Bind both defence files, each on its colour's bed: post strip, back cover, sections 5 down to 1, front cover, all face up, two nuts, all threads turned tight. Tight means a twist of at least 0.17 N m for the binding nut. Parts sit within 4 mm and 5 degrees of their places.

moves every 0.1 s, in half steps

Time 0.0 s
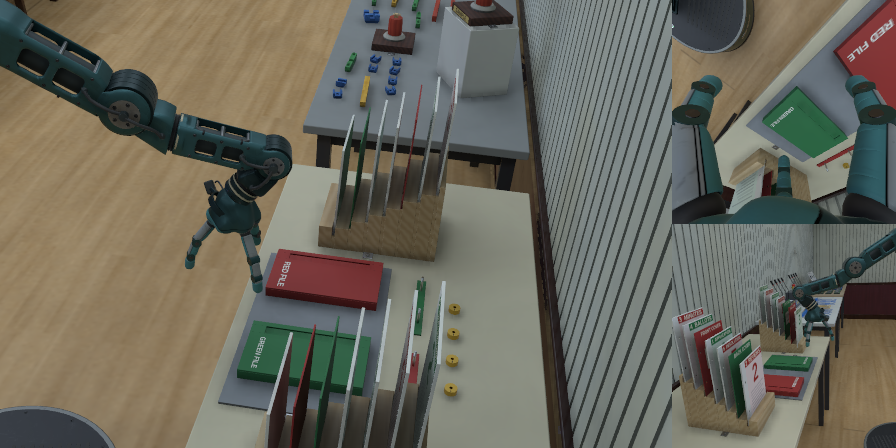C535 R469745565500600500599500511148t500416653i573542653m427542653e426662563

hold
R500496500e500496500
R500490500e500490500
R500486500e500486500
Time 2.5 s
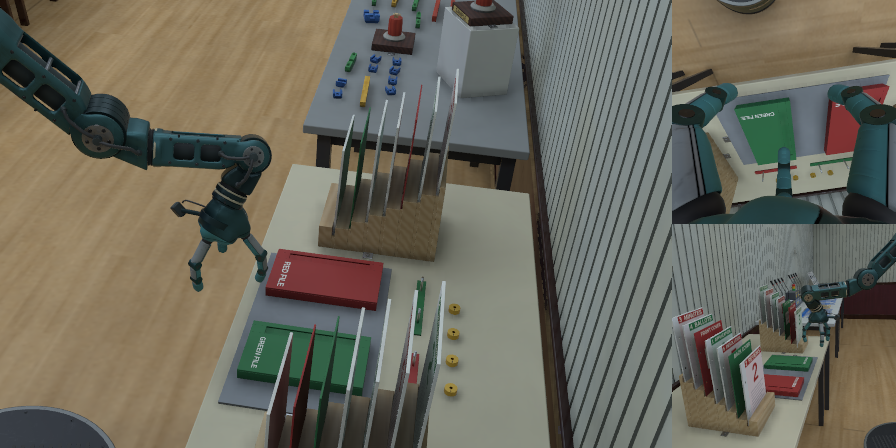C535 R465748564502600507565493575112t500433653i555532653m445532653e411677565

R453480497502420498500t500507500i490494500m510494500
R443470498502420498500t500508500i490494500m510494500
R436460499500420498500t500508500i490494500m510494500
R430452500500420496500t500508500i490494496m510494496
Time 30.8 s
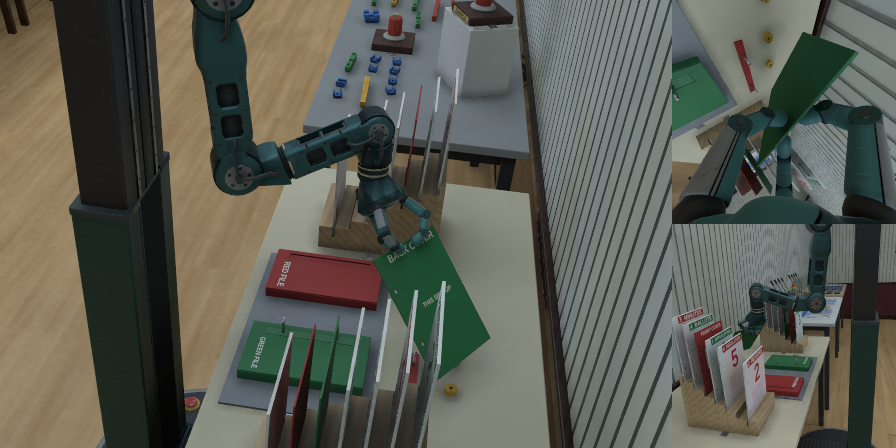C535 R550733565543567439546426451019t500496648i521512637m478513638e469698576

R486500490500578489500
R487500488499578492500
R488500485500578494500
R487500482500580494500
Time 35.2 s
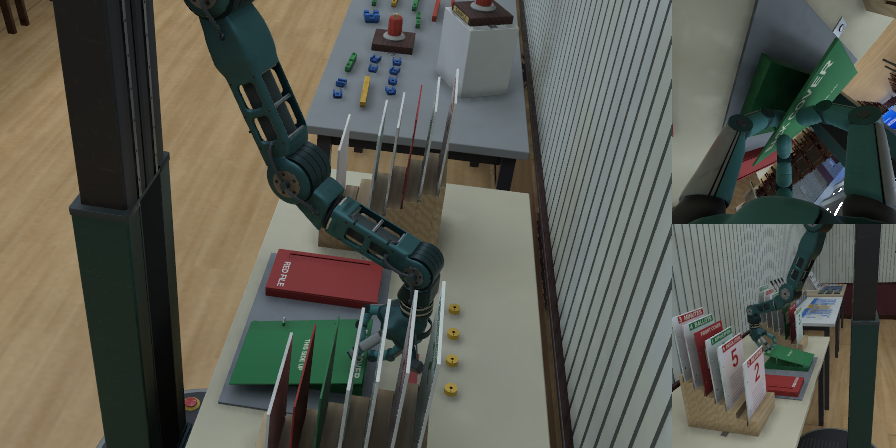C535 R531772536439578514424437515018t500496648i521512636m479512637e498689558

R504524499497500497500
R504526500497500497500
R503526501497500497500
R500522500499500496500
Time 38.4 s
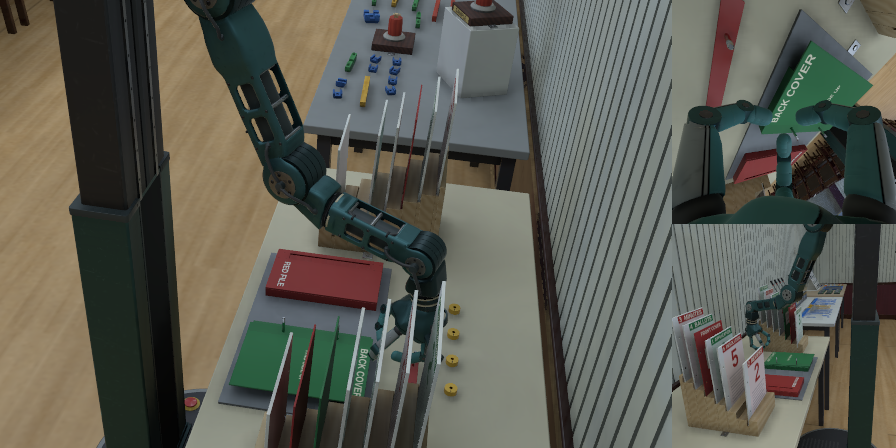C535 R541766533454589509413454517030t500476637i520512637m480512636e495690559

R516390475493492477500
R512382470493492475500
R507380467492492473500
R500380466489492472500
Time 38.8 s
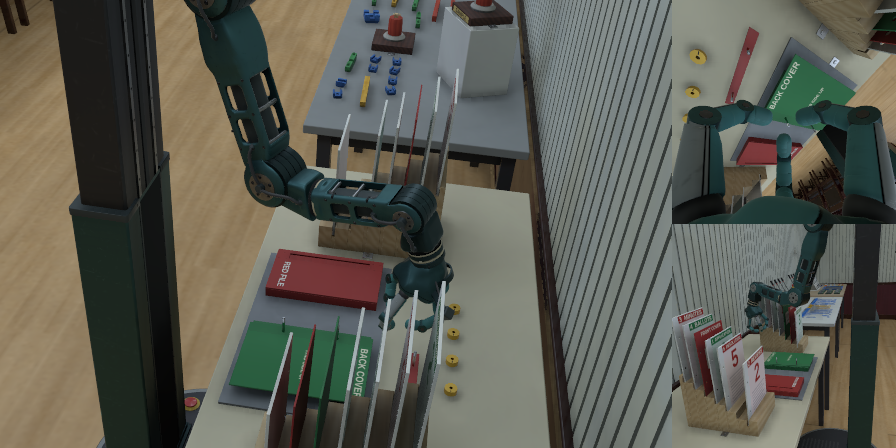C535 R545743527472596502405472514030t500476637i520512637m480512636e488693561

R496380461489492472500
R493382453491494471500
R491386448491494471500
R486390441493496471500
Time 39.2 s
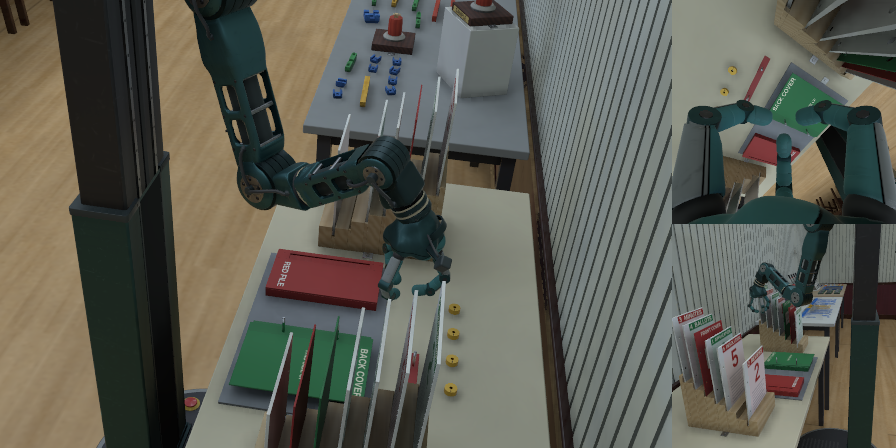C535 R544718518494600494401495510030t500476637i520512637m480512636e485693558

R483396434496496472500
R480404420498498471500
R479414412498500471500
R476422404499500468500
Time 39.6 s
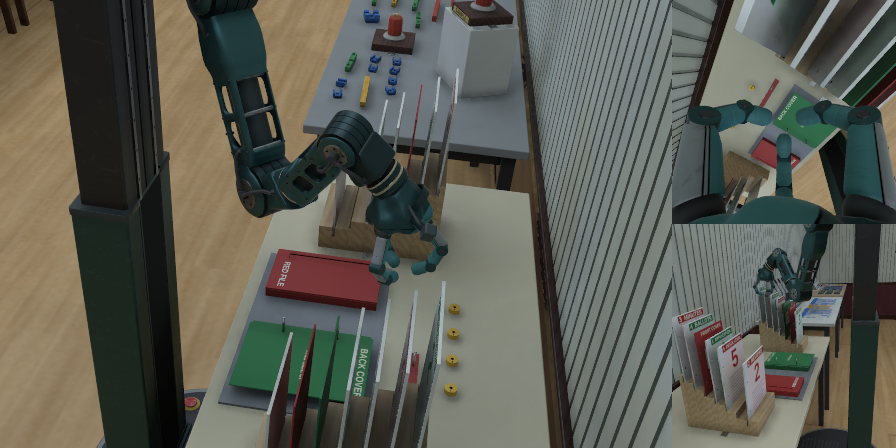C535 R541697502516598491402517509030t500476637i520512637m480511636e486690546

R474432399499500470500
R473450390501502470500
R473474390504504471500
R476510402507504474500
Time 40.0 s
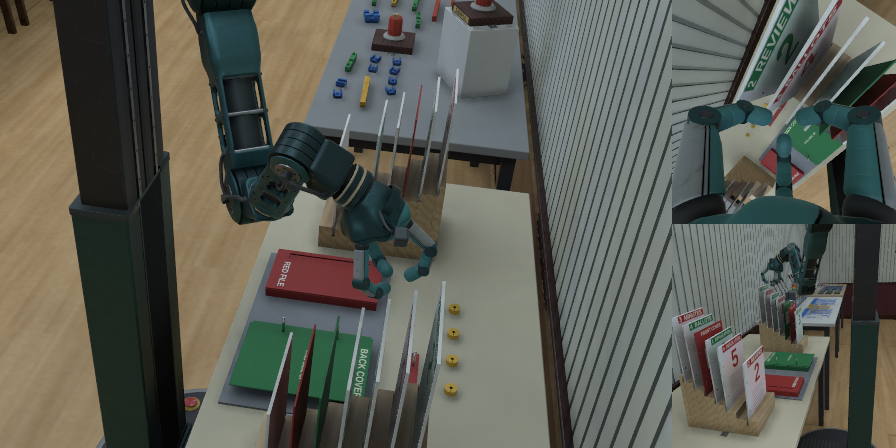C535 R536687480537593492408538510030t500476637i520512637m480511636e481684532

R480540424506502481500
R489552459503502490500
R498546488
R501526502
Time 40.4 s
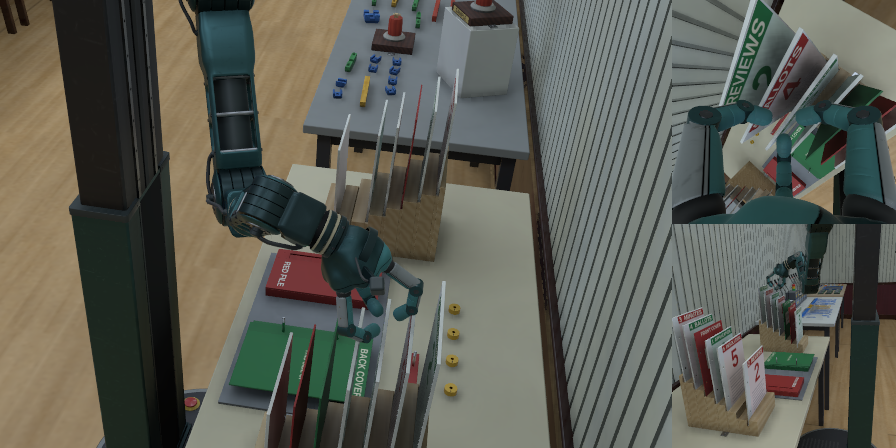C535 R533695469545589494412545513030t500476637i520512637m480511636e476684530

hold
hold
R500500500
Rt500509504
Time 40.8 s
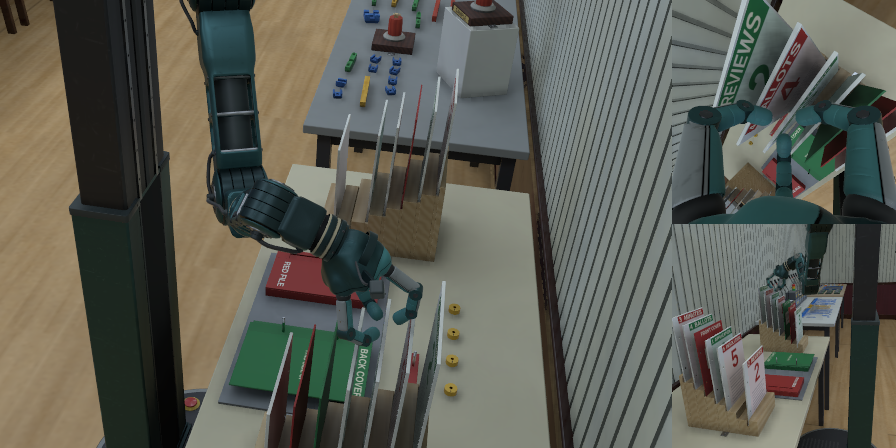C535 R533696470545589494412545512030t500476637i520512637m480511636e476685531

hold
Rt500507504
Rt500502503
Rt500499503
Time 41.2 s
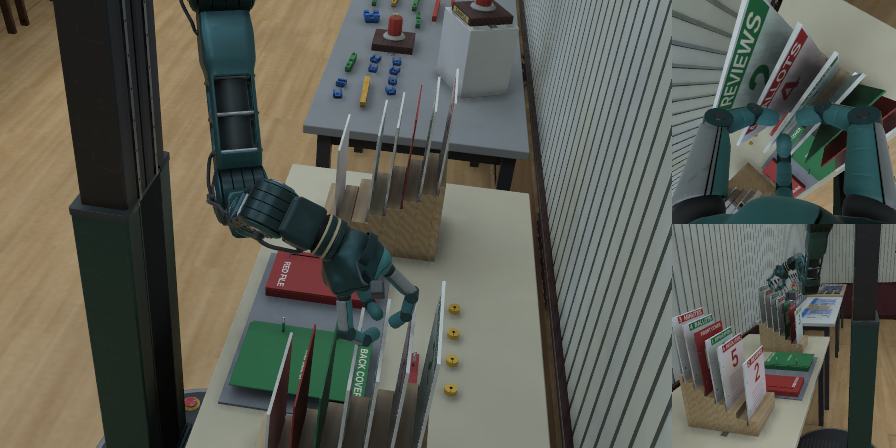C535 R533696470545589494412545512025t500485641i520512637m480511636e476685531

hold
Rt500499502
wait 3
R499516503
R497534503499500498500
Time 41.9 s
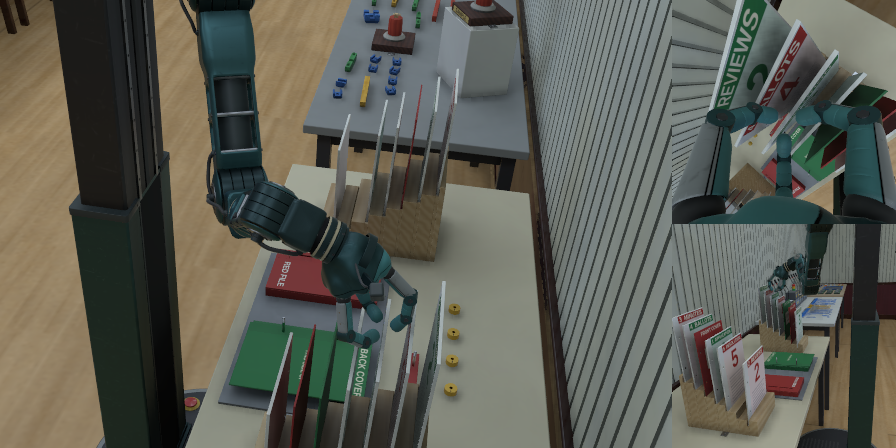C535 R533699470545589494412545512026t500483645i520512637m480511636e476685531

R496544501
R498542501
R500532500
R500520500
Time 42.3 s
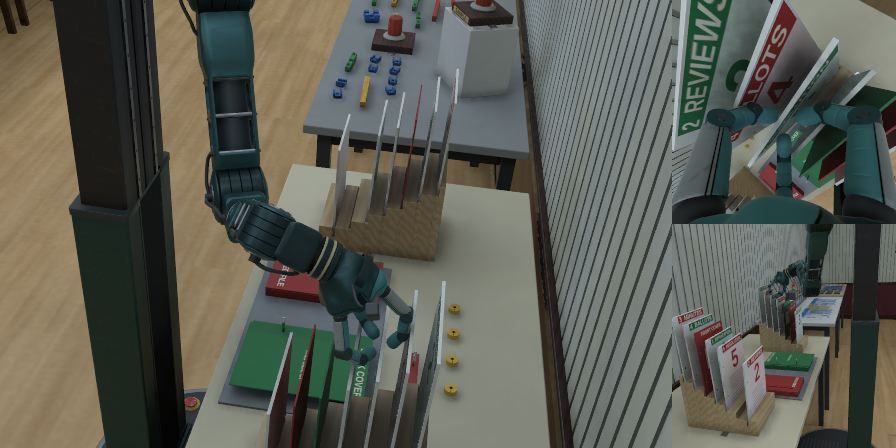C535 R533706470546589494412546512026t500483644i520512637m480511636e475687535

R500510500
Rt500501497
Rt500501499
Rt500500499
Rt500510501
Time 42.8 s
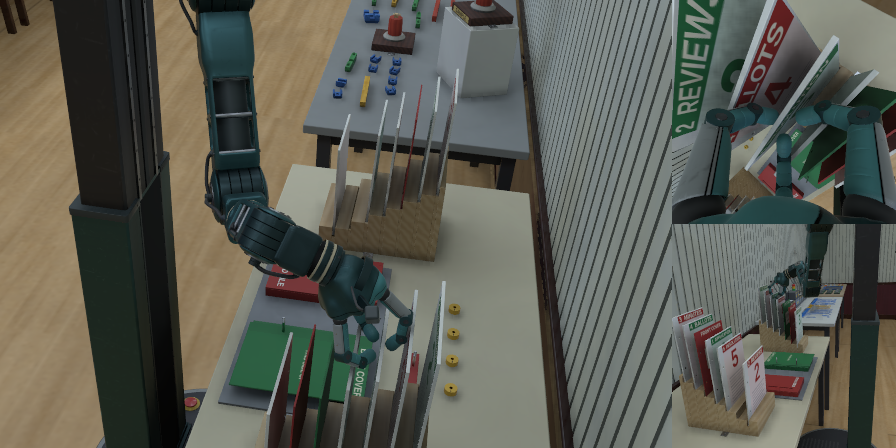C535 R533707470546589494412546512025t500484643i520512637m480511636e475687535

Rt500514500
Rt500514499
Rt500516495
Rt500520490
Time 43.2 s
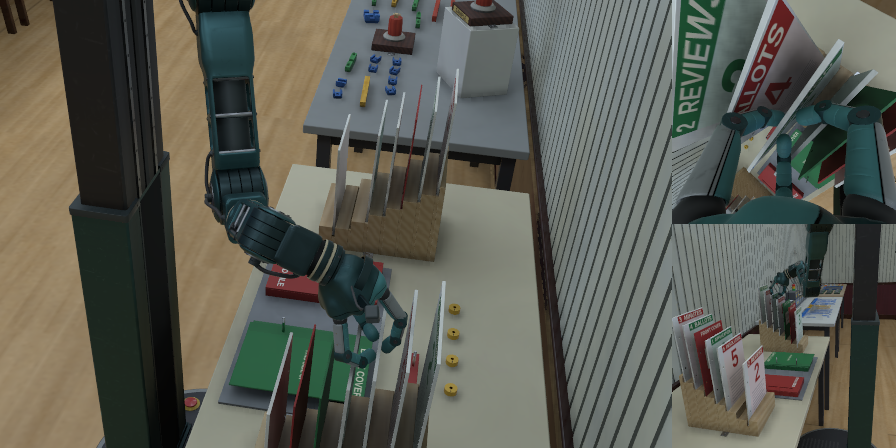C535 R533707470546589494412546512019t500494646i521512637m479512637e475687535

Rt500520489
hold
Ri498499499
Rt500517487i497499499m503499499
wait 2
R504482499
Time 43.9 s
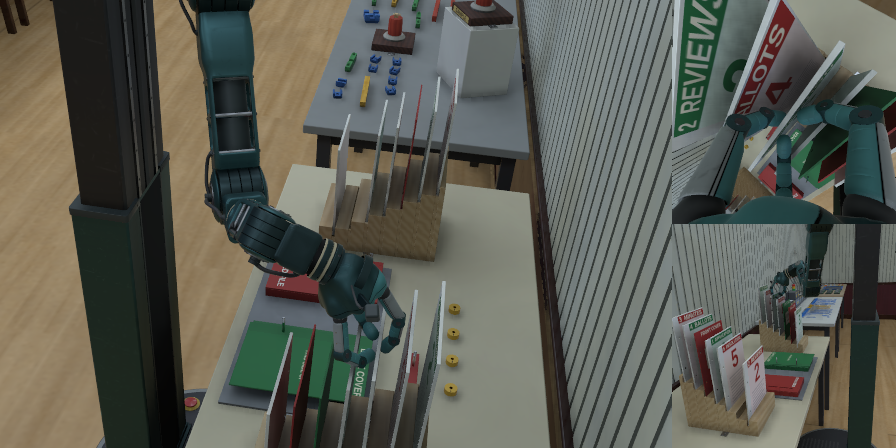C535 R533706470545589494412546512020t500496647i522513637m478513637e475687535

R508458499
R512432498
R512420504
R512410525
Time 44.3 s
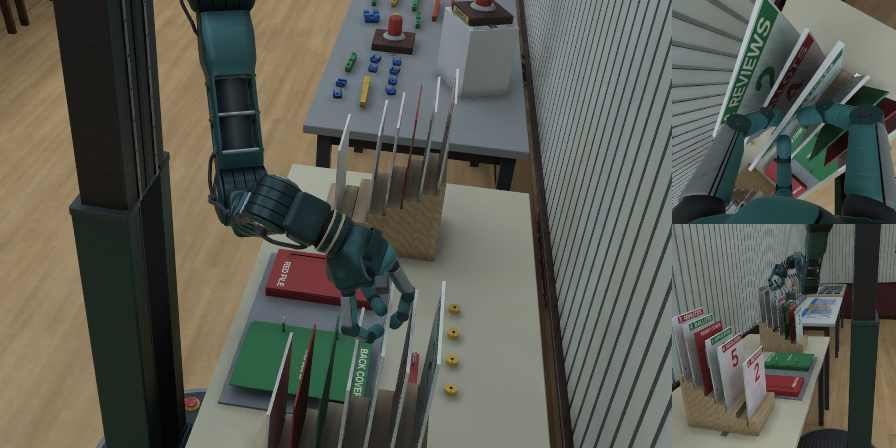C535 R535692470545589494412546512020t500496647i522513637m478513637e477684531

R514412553
R516436588
R518464615
R518486630
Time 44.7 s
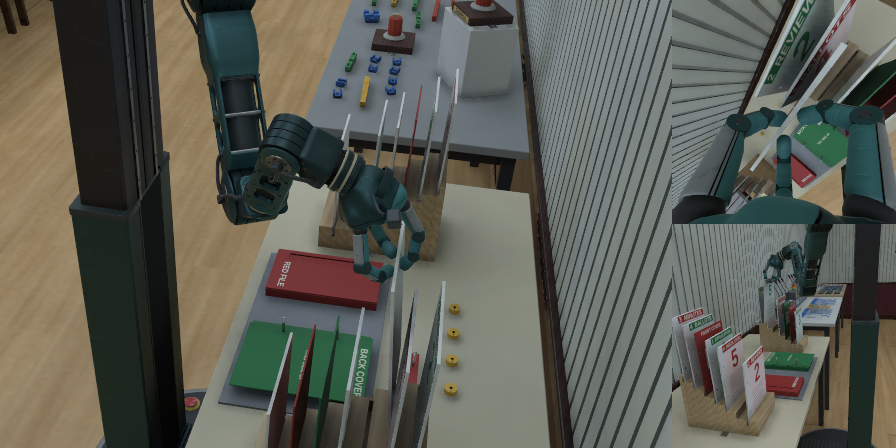C535 R538680490545589493412546512020t500496647i522513637m478513637e480686534

R516494633
R516500633
R518508626501498504500
R530538600509498524500
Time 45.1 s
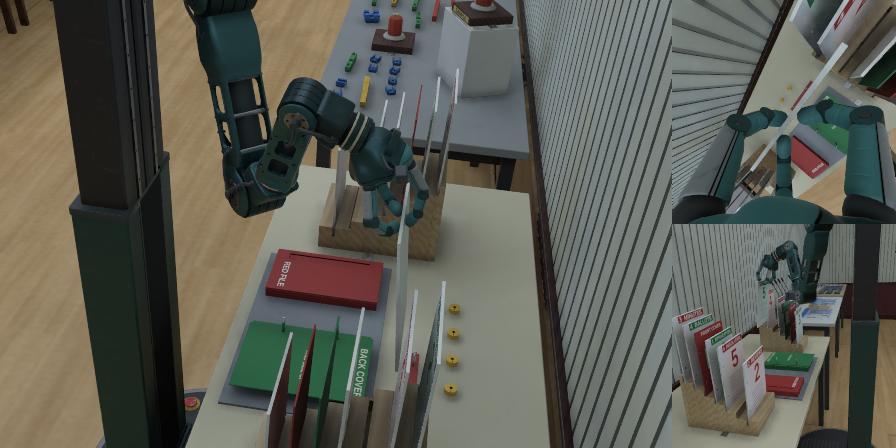C535 R542682517543590494411543512020t500496647i522513637m478513637e480692550

R541566568517498549500
R545584534519498568500
R538590509520498574500
R526590496518500576500
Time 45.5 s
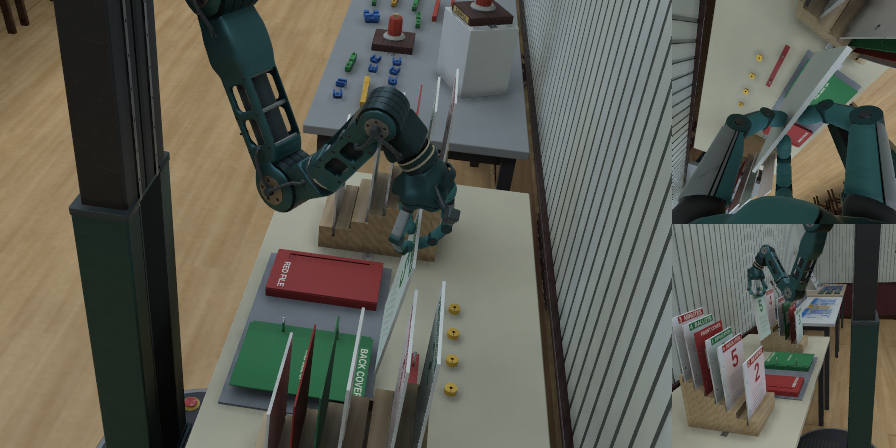C535 R549700523495600508401494514020t500496647i522513637m478513637e494689551

R515586494516500575500
R501582497513498572500
R486578503512496570500
R461578517509494569500
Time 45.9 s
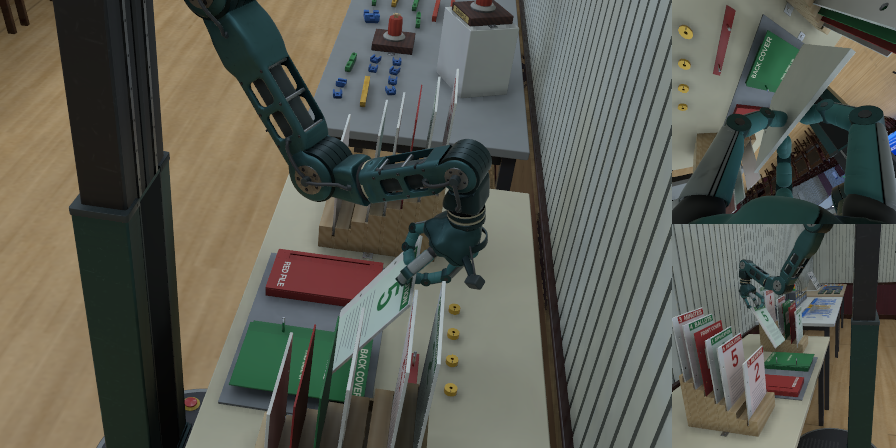C535 R547717524445582516418443510020t500496647i522513638m478513638e508680548

R439580530507492568500
R419580541502492557500
R412574549497492544500
R419570550495494526500
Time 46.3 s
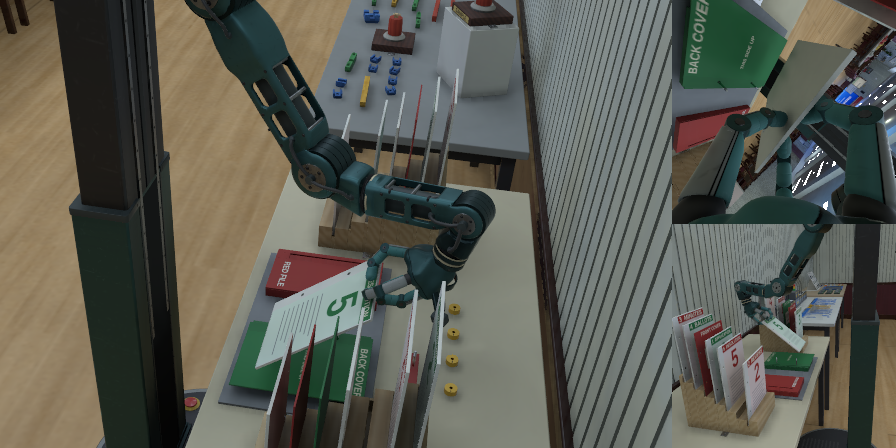C535 R529732532417555513445417505020t500496647i522513638m478513638e509682553

R435564544494498513500
R462556525
R486548508
R500530500499500498500
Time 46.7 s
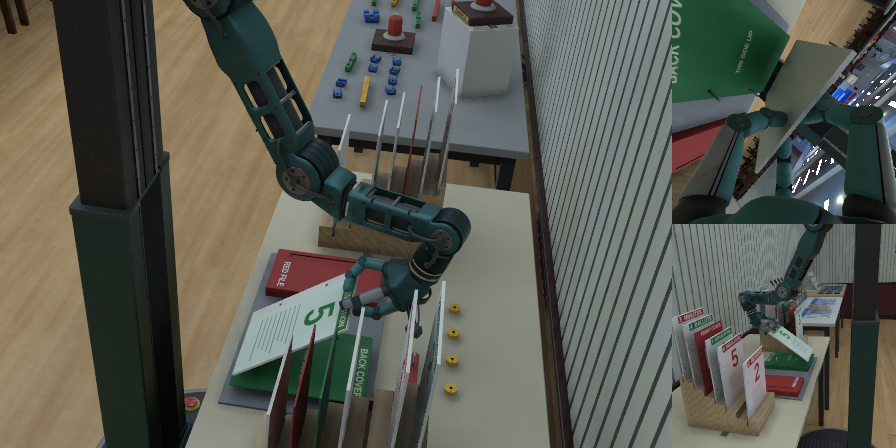C535 R522744537416553511448415507021t500496647i523513638m478513638e502687558

hold
hold
hold
hold
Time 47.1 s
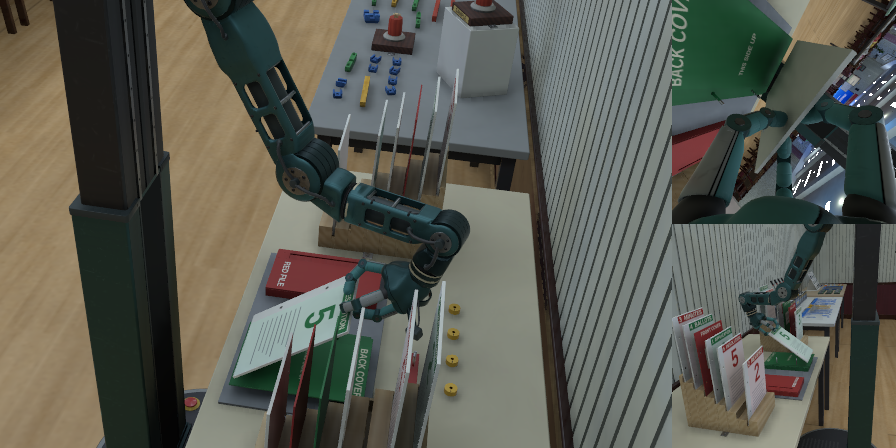C535 R522744537416554511447416507021t500496647i523513638m478513638e502687558

R500500500
R502504499
R503512501501500497500
R503516501501502491500
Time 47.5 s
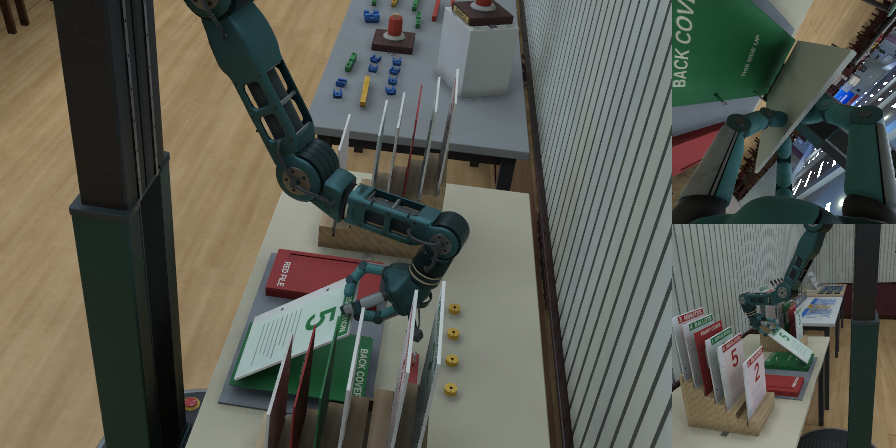C535 R523746537417555512445417507021t500496647i523513638m478513638e502687558

R501518502499502487500
R504518500499500485500
R506518500497500482500
R507518497496500478500
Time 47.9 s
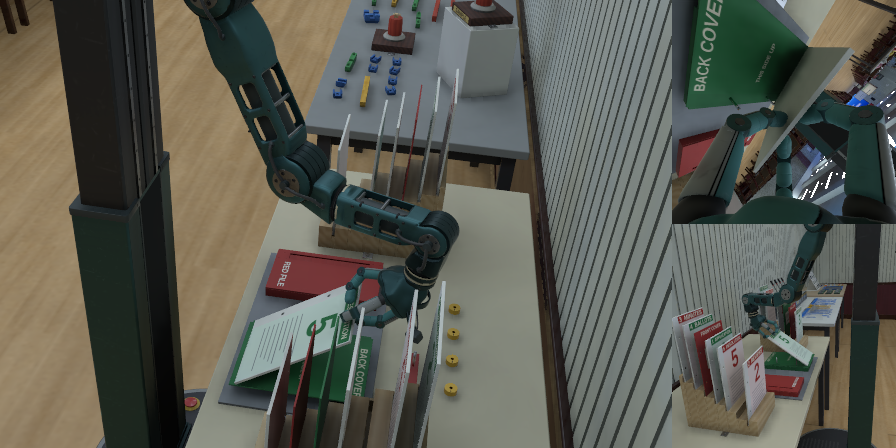C535 R524750537425565511436424509021t500496647i523513637m478513637e498689559

R507518497497500475500
R508522499498500477500
R511530500499500485500
R513536499500500494500
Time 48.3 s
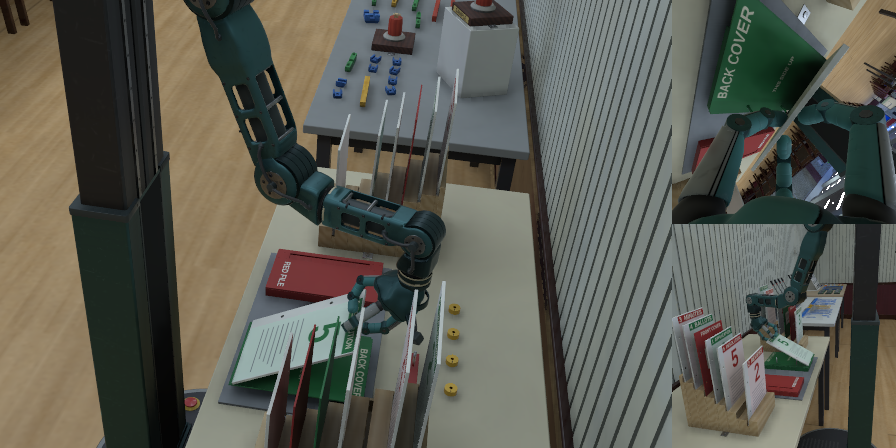C535 R526756537434574510426433510021t500496647i523513637m478513637e493692561

R515536499499500496500
R514532497498500494500
R512528498500500494500
R510528498500500494500
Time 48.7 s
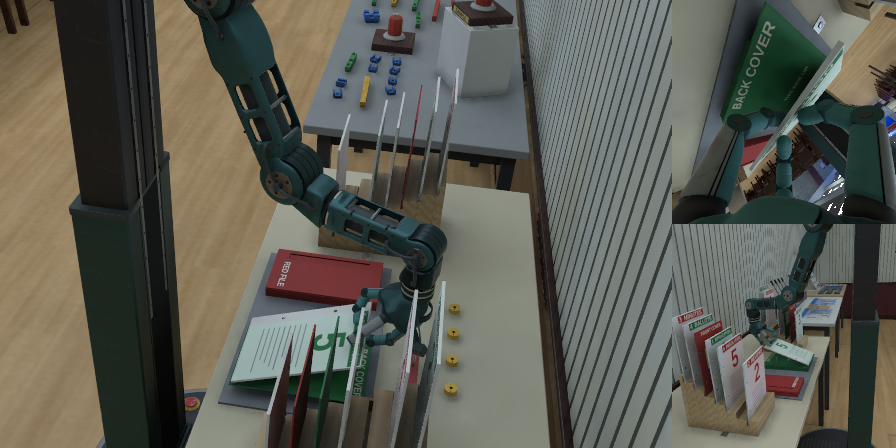C535 R529763536436576510424435510020t500496647i522513636m478513636e495691560

R504528500
R502528499
R504528499499500496500
R506528500
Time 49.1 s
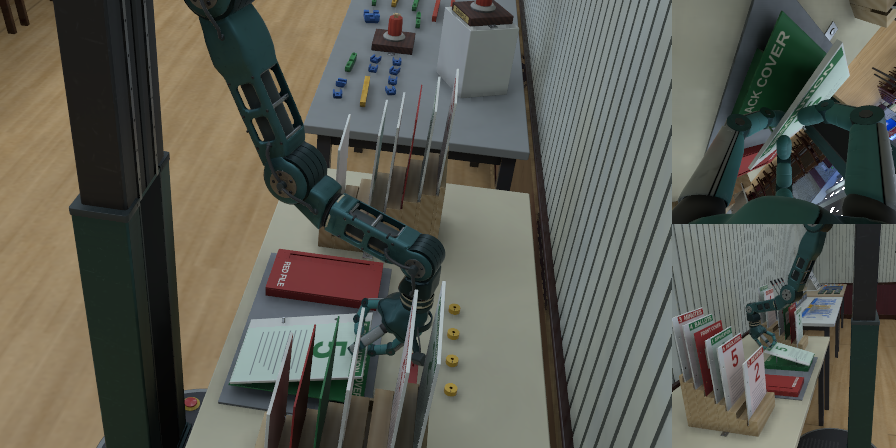C535 R530769536438578510423437510020t500496647i522513636m478513636e497690559

R506526500499500496500
R504524499499500496500
R504524499
R502526499500500496500
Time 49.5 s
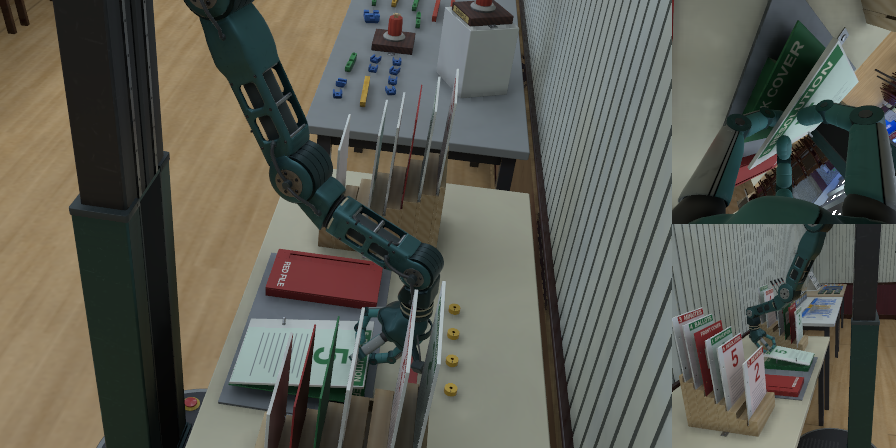C535 R531774536439578509422438511020t500496648i522513636m478513635e499688558

R502526499
R500520500499500496500
R500510500
hold
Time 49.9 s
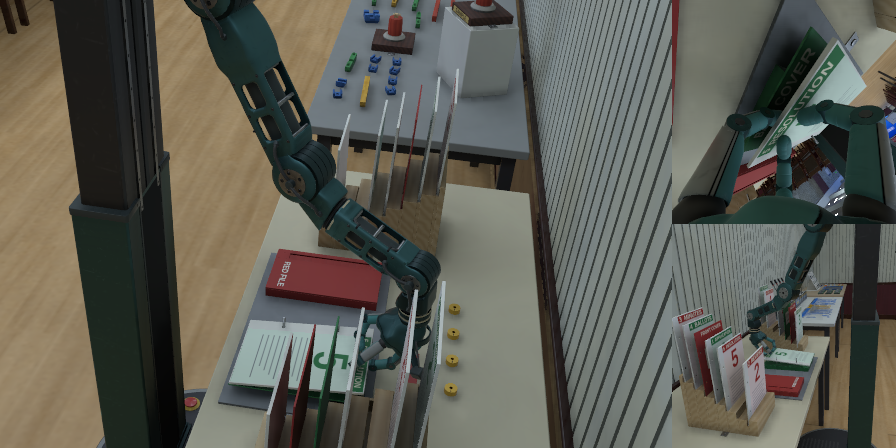C535 R531778536440579509421439511020t500496648i522513635m478512635e501688557

hold
Rt500514490i498499501m502499501
Rt500506496i499500500m501500500
Rt500499500i501500500m499500500
Rt500499500
Rt500498499i502501500m498501500
Rt500498499i503502500m497502500
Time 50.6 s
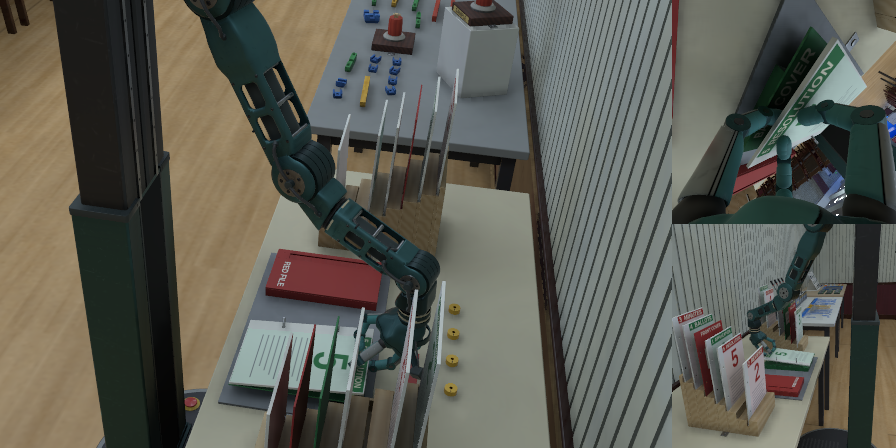C535 R531778536440580509421440511022t500493649i522513635m478513635e500688557

Rt500493496i505503501m495503501
Rt500485492i507504505m493504505
Rt500480488i505503503m495503503
Rt500481489i502501501m498501501
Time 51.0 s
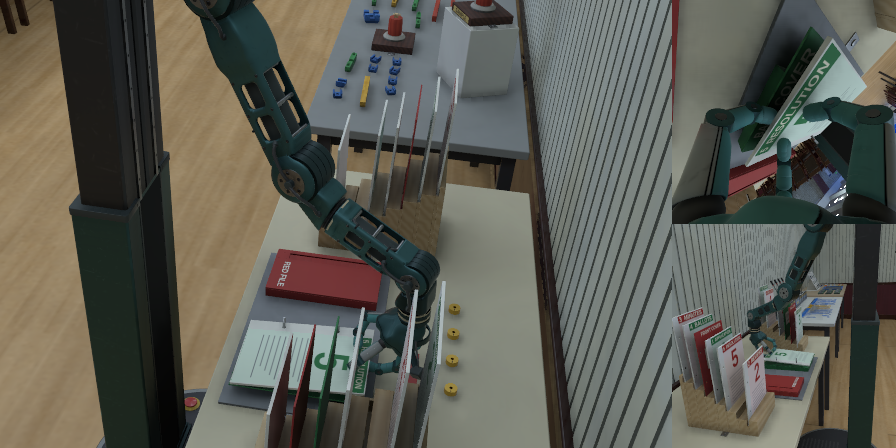C535 R531778536440580509421440511041t500479641i529517639m472516639e500688557

Rt500489489i499499498m501499498
R502500499t500497495
R515498499500500494500t500497502i494497499m506497499
R531496497499500487500t500498505i490494499m510494499
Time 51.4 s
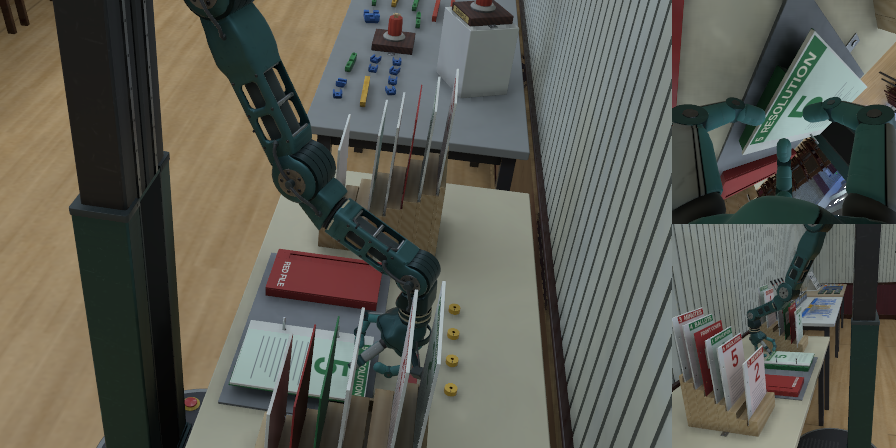C535 R532777536442581509420441511046t500468633i527516637m473516637e500688557

R538482494498500484500t500499504i493496499m507496499
R544466487497502480500t500507500i495497497m505497497
R553460469494504462500t500502500i499499500m501499500
R558462450491508443500t500506500i498499501m502499501
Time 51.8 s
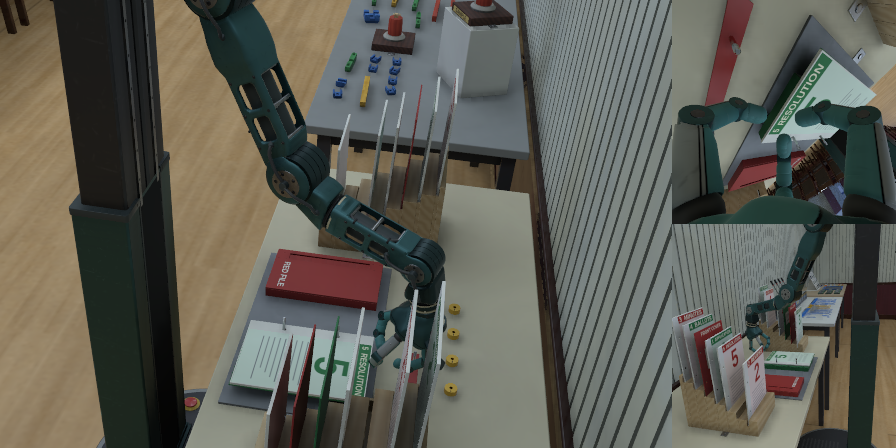C535 R543772532457590507411457514033t500471636i519511635m481511635e496690559

R556478440488510436500t500505501
R553500441487510437500t500506500
R536528459490508457500t500505500i499499500
R516544481494504479500t500502499i497498498m503498498
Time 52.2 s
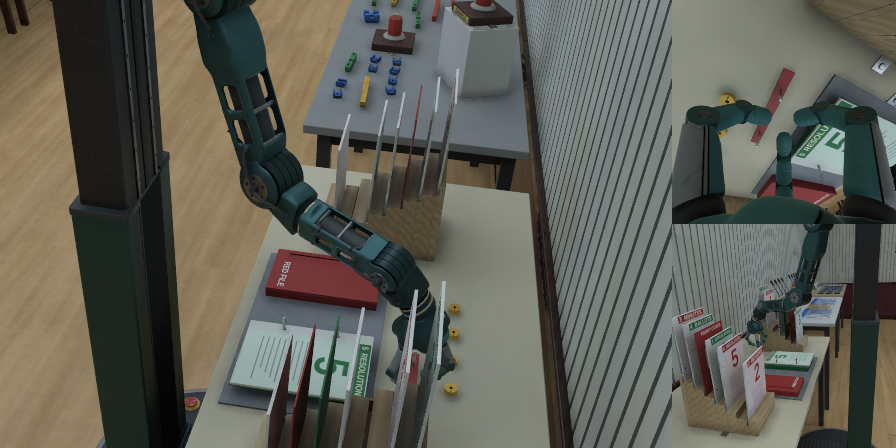C535 R554771521497600501402497522027t500476636i518511637m482510637e487693559

R507536495t500507496i489494493m511494493
Rt500500499i499500500m501500500
Rt500504499i496497498m504498498
Rt500499503i506503504m494503504
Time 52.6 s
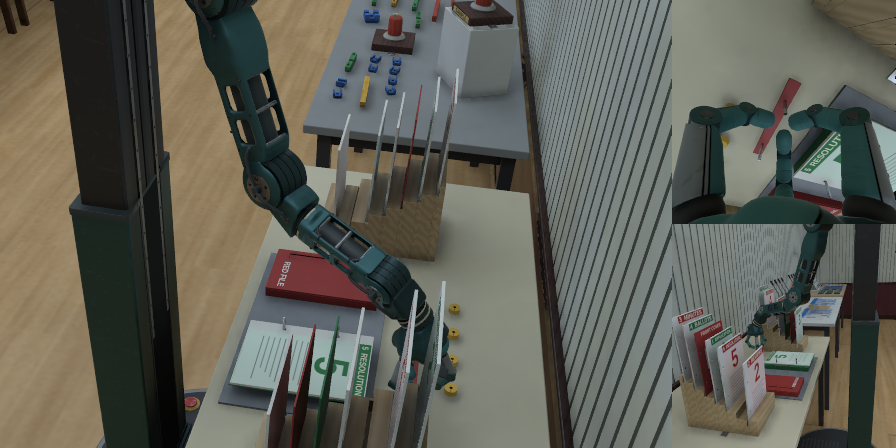C535 R555776520500600500402500522018t500479635i513508634m487508634e488693559

Rt500500502
hold
R500506500
R499518503
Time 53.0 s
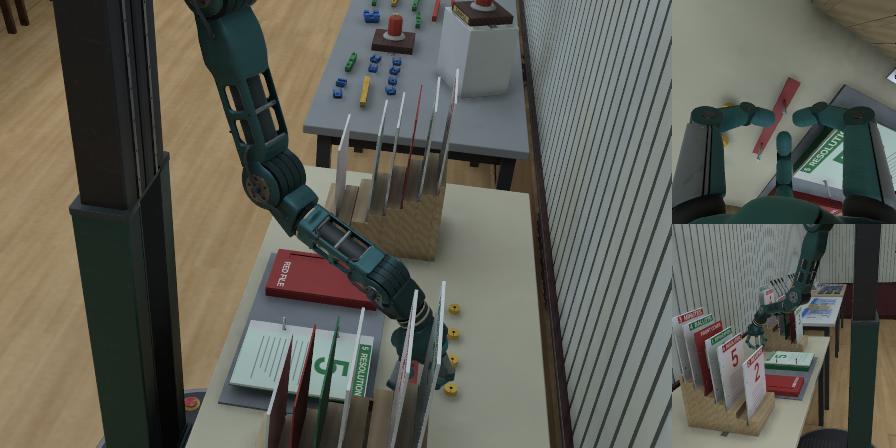C535 R555776520500600500402500522023t500480636i517510637m483510637e488693559

R497530503
R498534501
R500530500
R500522500
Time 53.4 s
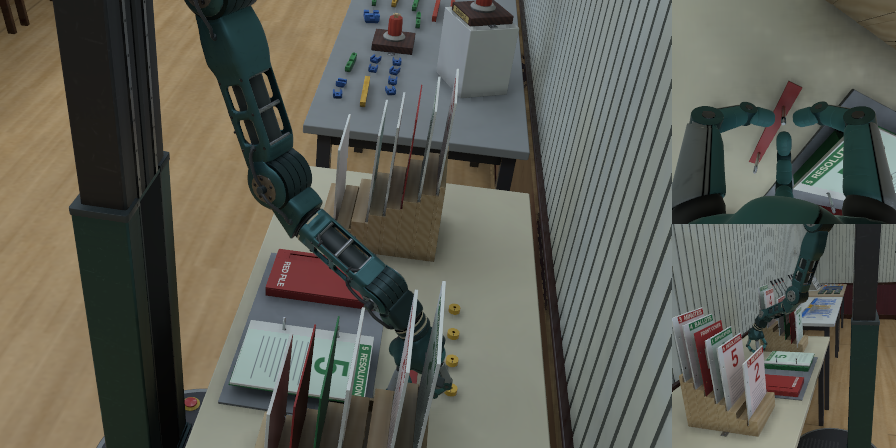C535 R555783520500600500402500522024t500480637i518510637m483510637e491691557

R498514501
R500506500
hold
hold
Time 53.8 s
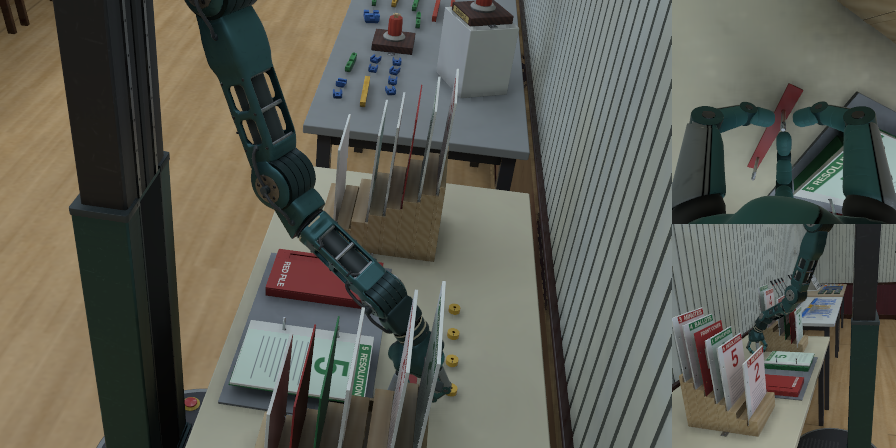C535 R555785521500600500402500522024t500480637i518510637m483510637e492691556

hold
Rt500506500i495497500m505497500
hold
hold
Rt500504500i495497500m505497500
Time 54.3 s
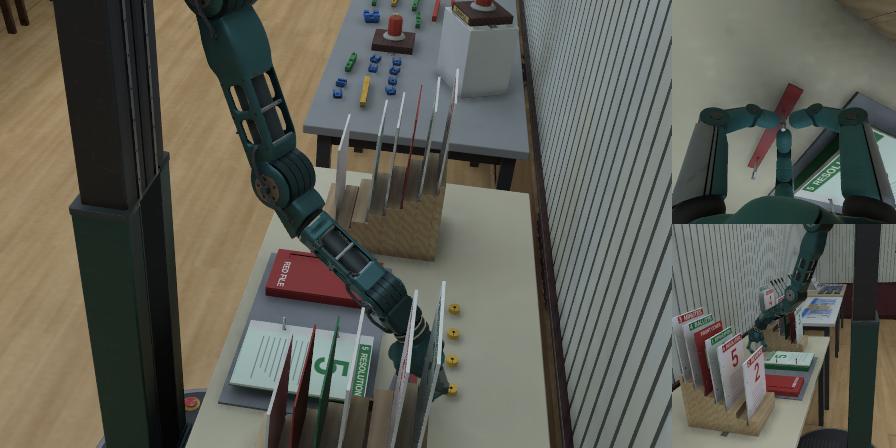C535 R555785521500600500402500522013t500485636i513507637m487507637e492691556

Rt500504500i495497500m505497500
Rt500504500i495497500m505497500
Rt500504500i495497499m505497499
Rt500500499i499499499m505497499
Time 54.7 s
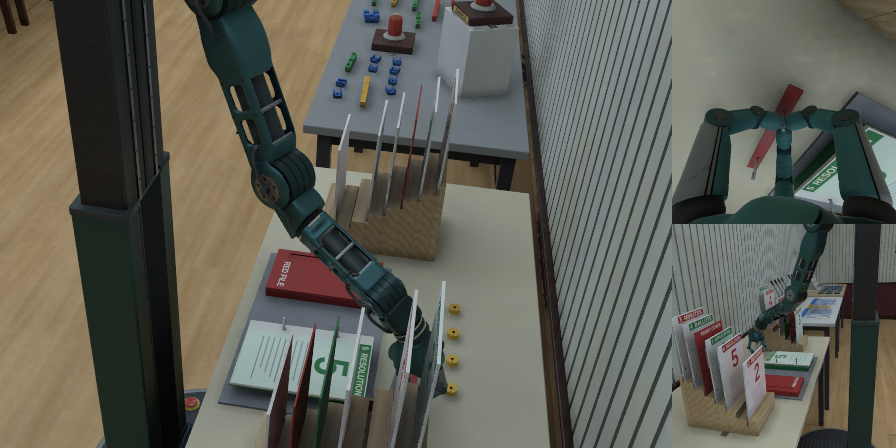C535 R555785521500600500402500522003t500489637i508505637m492504637e492691556

Rt500502498i496498497m504498497
Rt500509493i488493489m511494490
Rt500513491i483490485m514492486
Ri484491486
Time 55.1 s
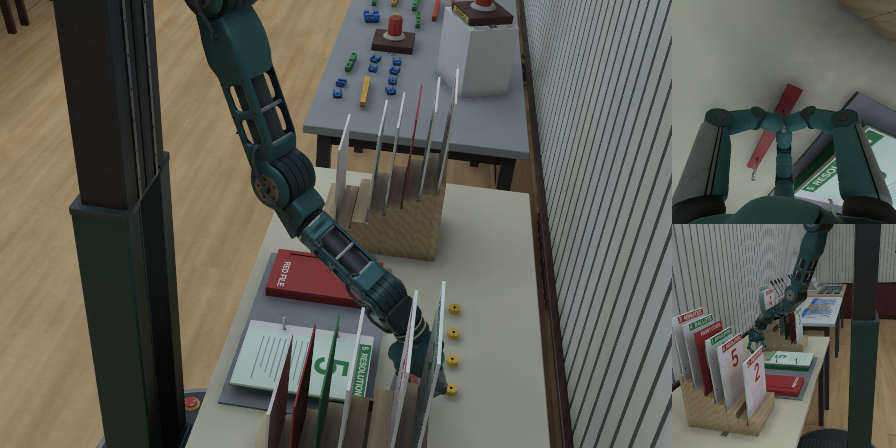C535 R554785521500600500402500522000t500490636i508504636m494503636e492691556

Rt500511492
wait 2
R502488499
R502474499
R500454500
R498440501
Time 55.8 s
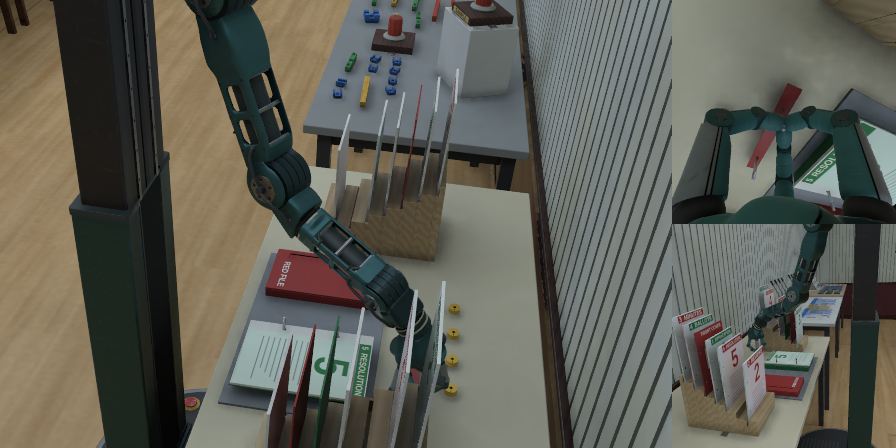C535 R555780521500600500402500522000t500490636i508504636m494503636e489692558

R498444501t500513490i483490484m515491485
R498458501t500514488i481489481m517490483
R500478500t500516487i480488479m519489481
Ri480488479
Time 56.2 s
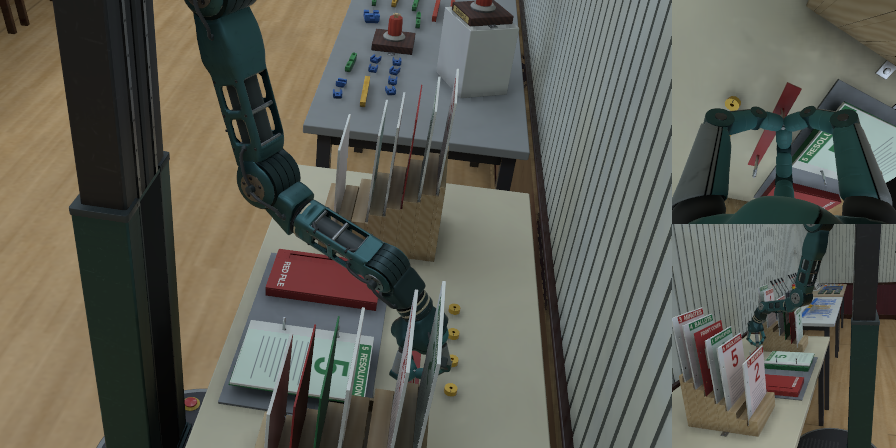C535 R554770521500600500402500522000t500490636i507504636m494504636e485694560

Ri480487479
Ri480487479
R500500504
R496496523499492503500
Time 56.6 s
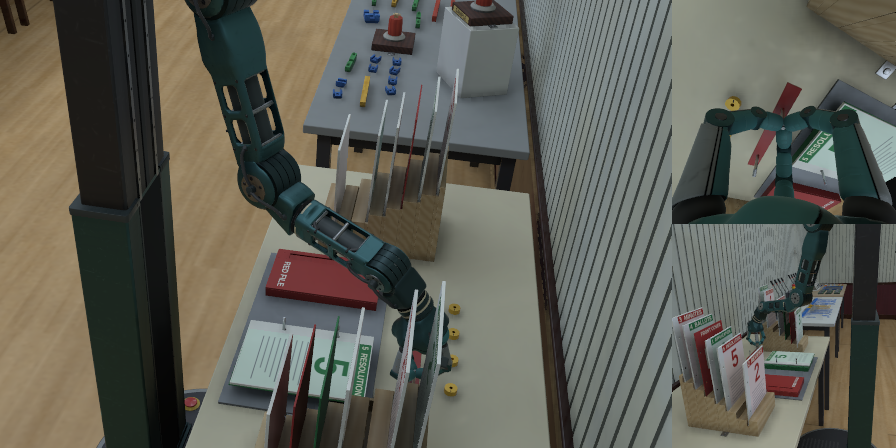C535 R555771521500600500402500522000t500490636i507504636m494504636e485694560

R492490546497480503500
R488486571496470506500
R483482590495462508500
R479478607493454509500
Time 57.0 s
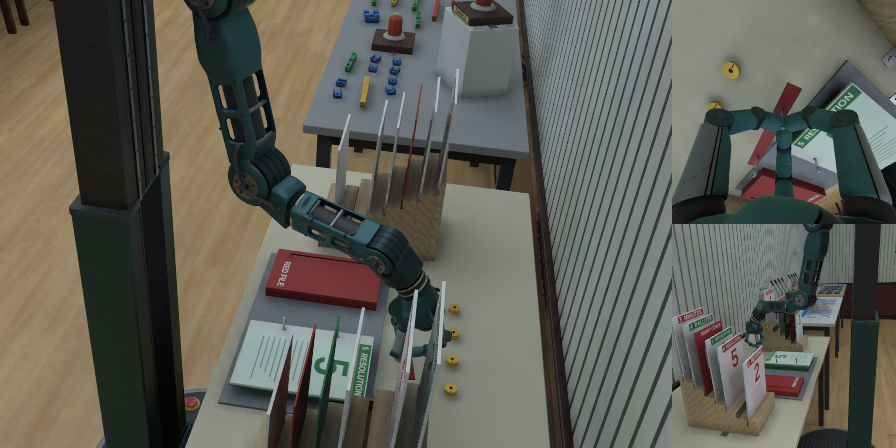C535 R552768534496600496400496502000t500490636i507504636m494504636e480696567

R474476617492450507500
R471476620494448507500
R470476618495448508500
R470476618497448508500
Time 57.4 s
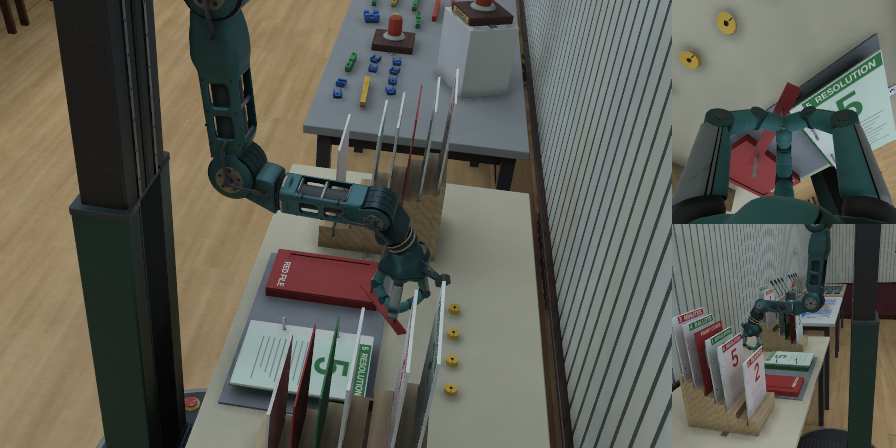C535 R546763559494599488406490466000t500490636i507504636m494504636e469698574

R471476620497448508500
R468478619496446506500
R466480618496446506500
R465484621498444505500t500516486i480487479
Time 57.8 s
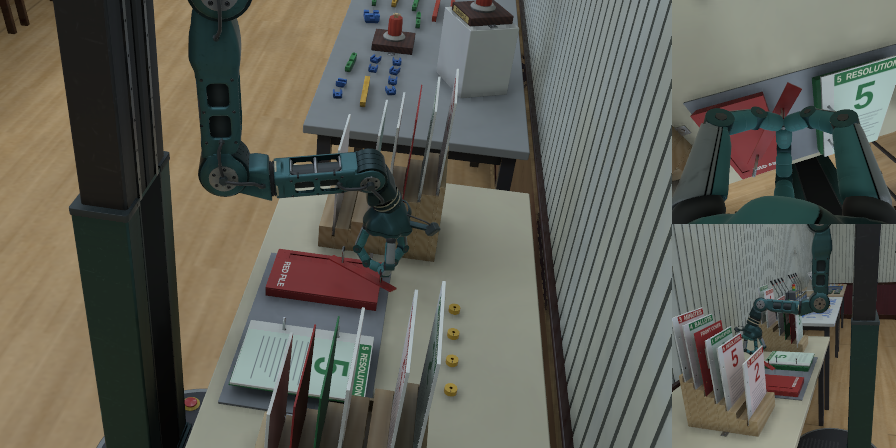C535 R540758583495598481427484434000t500490636i507504636m494504636e464698575

R465488621497444503500i480487479
R462500619497444503500i480487479
R462512615497446503500i480487479
R469534598497452503500i480487479
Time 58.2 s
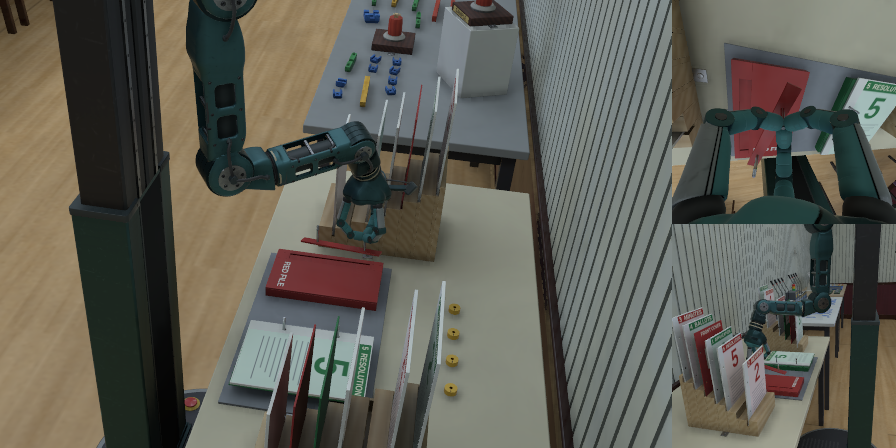C535 R532757607502597476459479411000t500490636i507504636m494504636e465698575

R475552574499464503500i480487479
R487558539501480502500i480487479
R497552514i480487479
R501532502i480487479
